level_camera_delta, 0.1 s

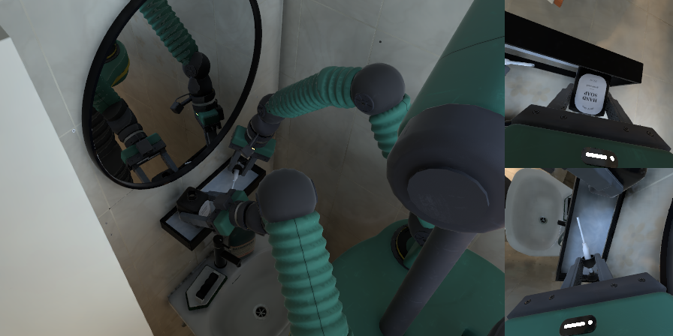R -37 980 801, -34 94 7, -92 -35 17, 28. L -148 966 663, -79 43 44, -48 0 -87, 65. Base. Camera 2218, 0 77 63, 100 0 0

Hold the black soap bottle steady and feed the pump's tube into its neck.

R518454484505482497472 L501479500500500500490 B500500500
